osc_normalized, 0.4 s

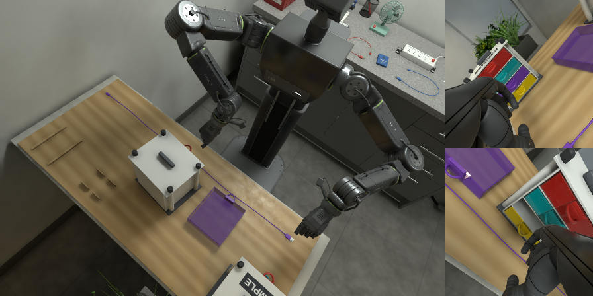R 428 -129 130, -29 -11 -95, 95 -16 -27, 22, tips 14 16 91, 13 64 91, 5 37 62, -9 34 55, -18 33 49. L 541 310 150, 17 -1 -98, -94 28 -17, 15, tips 14 -19 90, 14 -59 92, 6 -36 62, -8 -34 55, -18 -32 50. Base. Camera 934 113 1010, -49 -18 -85, -55 83 14

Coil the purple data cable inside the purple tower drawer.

[-0.036, -0.625, 0.072, 0.154, -0.027, -0.061, 0.56, 0.000, 0.000, 0.000, 0.000, -0.012, 0.000, 0.000, 0.000, 0.000, 0.000, 0.000, 0.000, 0.000, 0.000, 0.000, -0.012, 0.025, -0.433, -0.012, 0.203, 0.227, 0.61, 0.000, 0.000, 0.000, 0.000, 0.000, 0.000, 0.000, 0.000, 0.000, 0.000, 0.000, 0.000, 0.000, 0.000, 0.000, 0.000, 0.000, 0.000]
